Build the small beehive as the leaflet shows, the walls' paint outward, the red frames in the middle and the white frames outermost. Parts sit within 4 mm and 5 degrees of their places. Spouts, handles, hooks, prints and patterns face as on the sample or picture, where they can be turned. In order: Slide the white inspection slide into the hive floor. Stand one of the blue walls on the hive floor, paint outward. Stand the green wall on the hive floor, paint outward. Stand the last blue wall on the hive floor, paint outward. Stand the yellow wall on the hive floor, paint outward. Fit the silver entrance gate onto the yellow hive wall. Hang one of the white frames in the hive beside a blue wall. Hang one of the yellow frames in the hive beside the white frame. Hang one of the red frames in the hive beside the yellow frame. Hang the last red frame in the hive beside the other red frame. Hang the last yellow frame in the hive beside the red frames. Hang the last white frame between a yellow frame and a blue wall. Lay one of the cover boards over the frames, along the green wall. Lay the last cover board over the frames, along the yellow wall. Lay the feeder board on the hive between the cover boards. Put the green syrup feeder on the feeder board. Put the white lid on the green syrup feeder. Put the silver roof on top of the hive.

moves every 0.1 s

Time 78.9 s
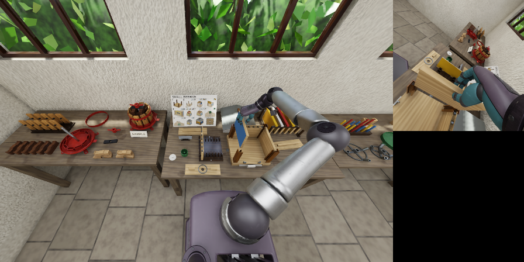C552 R578657394500600500400500499011t514533625i524559625m506559625r490543556l479539553e606584313 E500552

R499512499
R499518500501500499500
R499520500
R498521500
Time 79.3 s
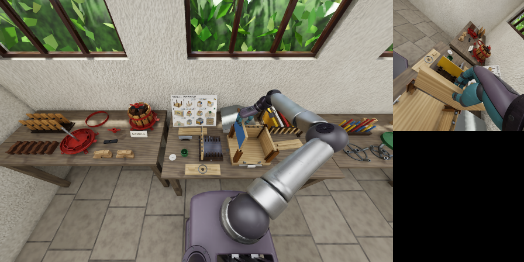C552 R578662394500600500400500499011t514533625i524559625m506559625r490543556l479539553e606586313 E500552

R498522499
R498527499
R498533499501500500500
R498543498
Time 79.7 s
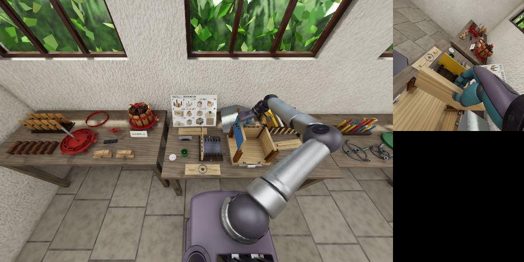C552 R578670394501600500400501499011t514533625i524559625m506559625r490543556l479539553e607590315 E500552

R498551499501500501500
R499557498
R499559499e501540511
R499554499e500538510
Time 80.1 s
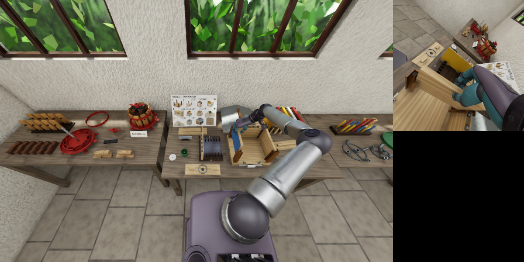C552 R577687394500600501400500499011t514533625i524559625m506559625r490543556l479539553e608600317 E500552

R499546498500500501500
R499536498
R499527498
R499516499
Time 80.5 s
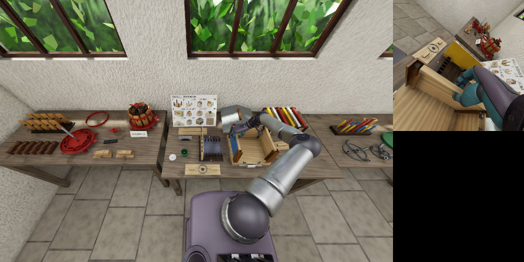C552 R577701394499600501400499499011t514533625i524559625m506559625r490543556l479539553e607609319 E500552

hold
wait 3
R499500499t500509498i499496499m500495498l500499501
Rt501500500i500499500m500499500l500500501
Rt500498500i500502500m500502500l500501500
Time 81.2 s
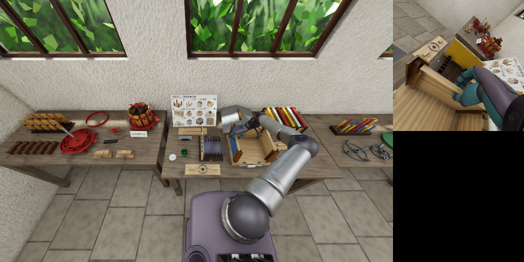C552 R577703394499600501400499499012t514532625i524559626m506559626r490543556l479539554e607611320 E500552

R500498499t500496500i500504500m500504500l500501500
R500490499t500494499i500508499m500508499r500499502l500500501
R499479499i500507500r500497503l500499504
R494469499t501497500i500504500m500504500r500498506
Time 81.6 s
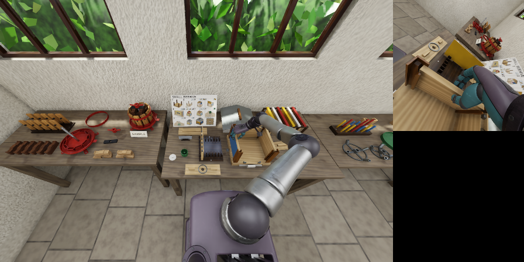C552 R577701394499600501400499499025t514527624i524566625m506566625r490542558l478539555e607609319 E500552

R487466499t501500500r500499504l501500503
R472474501m501500500l501501503
R457486502t500501500r500500502l501500502
R441497504
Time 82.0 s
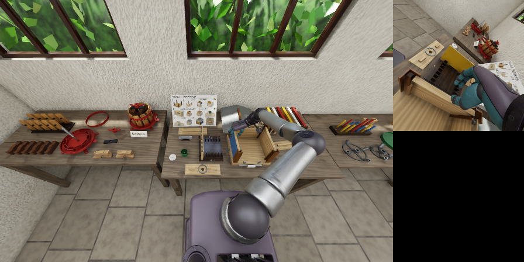C552 R571693395499600501400499499026t515526624i524567625m506567625r490541562l479539559e607603320 E500552

R432504504500500499500r500500502l500500501
R426507504r500500502e478499523
R424508504e475501525
R424508504r500500502e473504526
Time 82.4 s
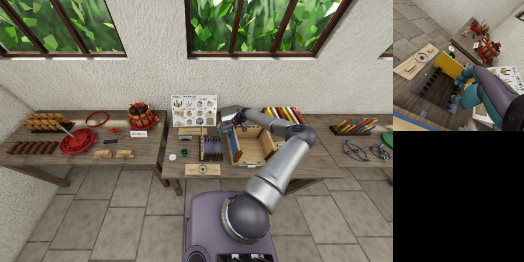C552 R549694396500600501400500499026t515527625i524567625m507567625r490540564l479539560e600601326 E500552

R424509504500500500500
R425511504
R428513504
R438514503500501500500
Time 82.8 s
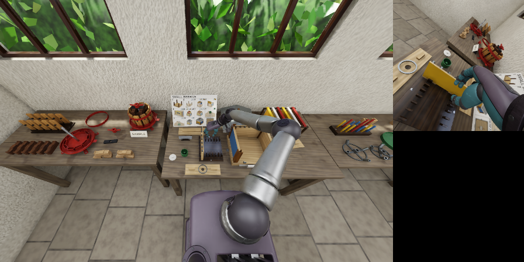C552 R526698398500600500400500499026t515527625i524567625m507567625r490540566l479539560e590602334 E500552

R452512502
R470508501
R485504500
hold
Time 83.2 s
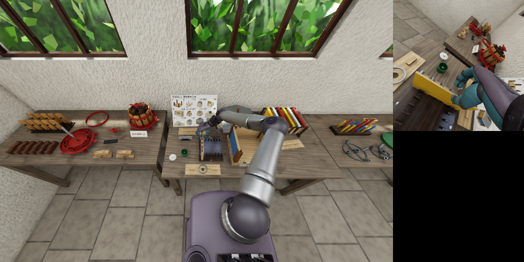C552 R514701399500600500400500500026t515527625i524567625m507567625r490541566l479539560e584604339 E500552

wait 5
R501499499
hold
hold
R501507500
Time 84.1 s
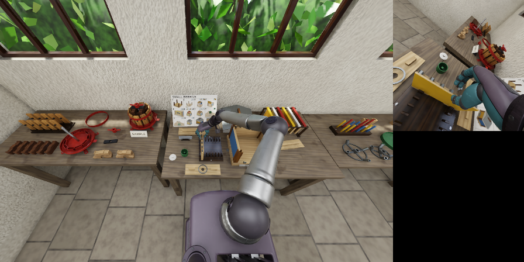C552 R514701399500600500400500500026t515527625i524567625m507567625r490541566l479539560e583604339 E500552

R501514500500499499500
R501521500
R501522500
R500522500500500500500
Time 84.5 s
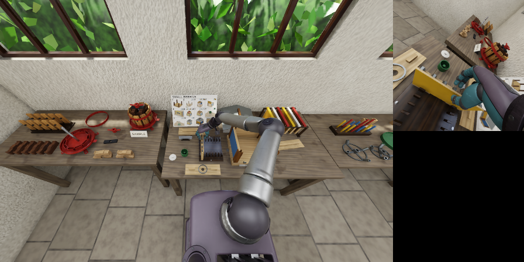C552 R514707399501600500400501499026t515527625i524567625m507567625r490541566l479539560e582608340 E500552

R500520499
R500514499
hold
hold
